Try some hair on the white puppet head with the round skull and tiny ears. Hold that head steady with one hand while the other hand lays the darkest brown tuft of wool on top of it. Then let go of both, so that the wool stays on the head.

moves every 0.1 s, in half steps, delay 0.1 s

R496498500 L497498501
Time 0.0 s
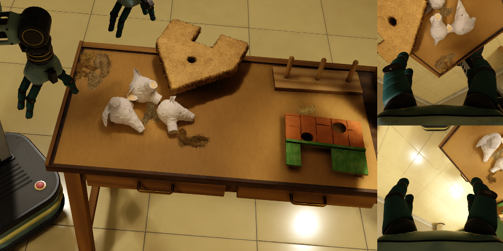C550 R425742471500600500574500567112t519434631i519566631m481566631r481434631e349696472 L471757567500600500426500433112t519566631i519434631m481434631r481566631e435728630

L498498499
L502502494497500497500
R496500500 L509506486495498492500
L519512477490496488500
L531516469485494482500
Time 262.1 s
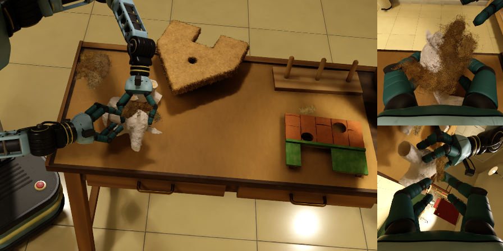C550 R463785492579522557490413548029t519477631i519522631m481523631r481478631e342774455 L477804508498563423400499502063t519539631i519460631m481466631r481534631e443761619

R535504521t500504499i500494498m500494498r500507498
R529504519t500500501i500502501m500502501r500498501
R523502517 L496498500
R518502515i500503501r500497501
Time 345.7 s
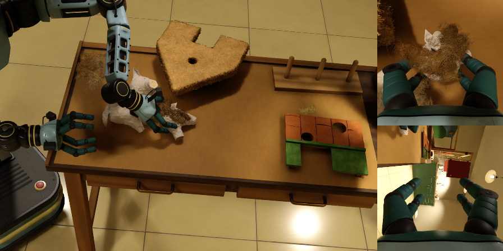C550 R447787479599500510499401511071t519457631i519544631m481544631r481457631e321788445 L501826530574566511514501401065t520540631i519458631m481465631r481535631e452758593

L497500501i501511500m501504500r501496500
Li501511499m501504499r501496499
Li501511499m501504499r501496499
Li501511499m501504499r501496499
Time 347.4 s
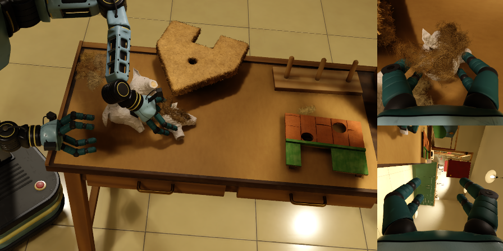C550 R447787479599500510499401511071t519457631i519544631m481544631r481457631e321788445 L501826530573567512514502401082t519549631i519451631m481456631r481544631e452758593

Lt500498500i500502500
hold
hold
Lt500499500
hold
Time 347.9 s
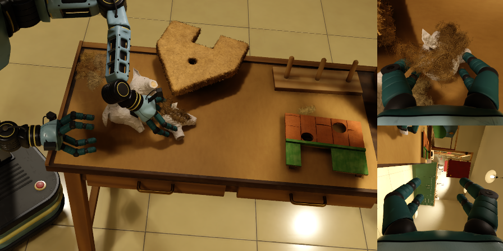C550 R447787479599500510499401511071t519457631i519544631m481544631r481457631e321788445 L501826530573567512514502401081t519549631i519452631m481452631r481548631e452758593

hold
L494494500
L490492498
L484488496
L483486494
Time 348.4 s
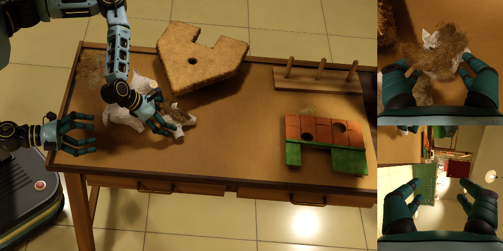C550 R447787479599500510499401511071t519457631i519544631m481544631r481457631e321788445 L500826529573567512514502401080t519548631i519452631m481452631r481548631e452758593

L481482493
L479482494
L477480493
L476480495
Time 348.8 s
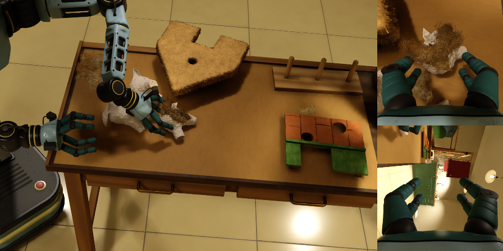C550 R447787479599500510499401511071t519457631i519544631m481544631r481457631e321788445 L497823528574567512514502401080t519548631i519452631m481452631r481548631e452757593

L474476495
L474474497
L473470498
L472466500
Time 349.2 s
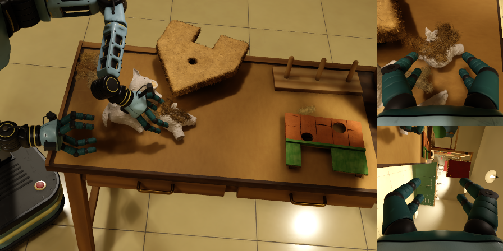C550 R447787479599500510499401511071t519457631i519544631m481544631r481457631e321788445 L494820528573567512514502401080t519548631i519452631m481452631r481548631e452756593

L472458500e497482501
L474450501
L477440498
L481434495
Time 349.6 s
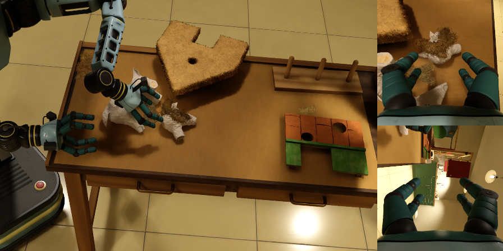C550 R447787479599500510499401511071t519457631i519544631m481544631r481457631e321788445 L489812528574567512514502401080t519548631i519452631m481452631r481548631e451753594

L486424491
L490420488
L494422487
L496432488
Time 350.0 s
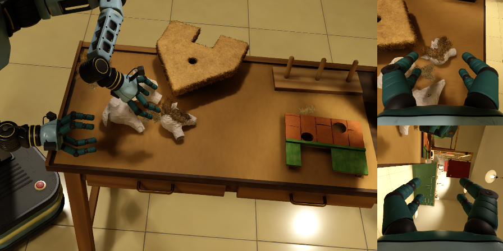C550 R447787479599500510499401511071t519457631i519544631m481544631r481457631e321788445 L487799526573567512514502401080t519548631i519452631m481452631r481548631e451750595

L497452490
L498470495
L499484497
hold
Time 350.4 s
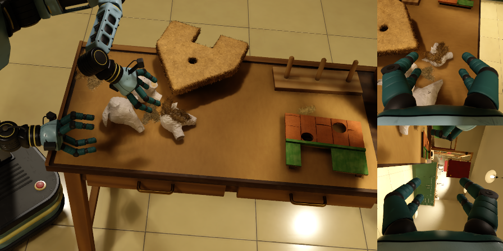C550 R447787479599500510499401511071t519457631i519544631m481544631r481457631e321788445 L487792524573567512514502401080t519548631i519452631m481452631r481548631e450747594

hold
hold
hold
hold
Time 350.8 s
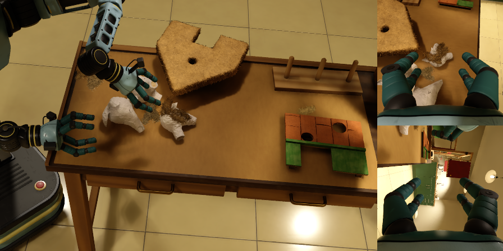C550 R447787479599500510499401511071t519457631i519544631m481544631r481457631e321788445 L487791524573567512514502401080t519548631i519452631m481452631r481548631e450747594

hold
hold
hold
hold
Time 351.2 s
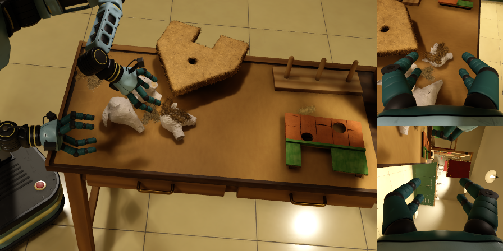C550 R447787479599500510499401511071t519457631i519544631m481544631r481457631e321788445 L487791524573567512514502401080t519548631i519452631m481452631r481548631e450747594

hold
hold
hold
hold
hold
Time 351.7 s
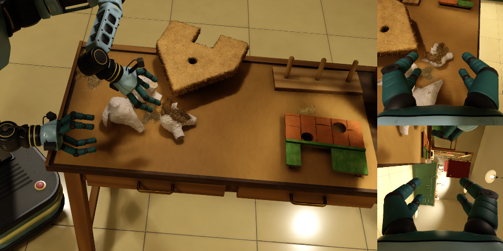C550 R447787479599500510499401511071t519457631i519544631m481544631r481457631e321788445 L487791524573567512514502401080t519548631i519452631m481452631r481548631e450747594

hold
hold
hold
hold
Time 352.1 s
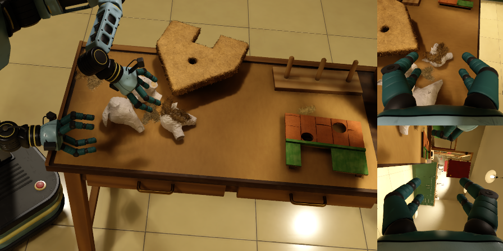C550 R447787479599500510499401511071t519457631i519544631m481544631r481457631e321788445 L487791524573567512514502401080t519548631i519452631m481452631r481548631e450747594

done
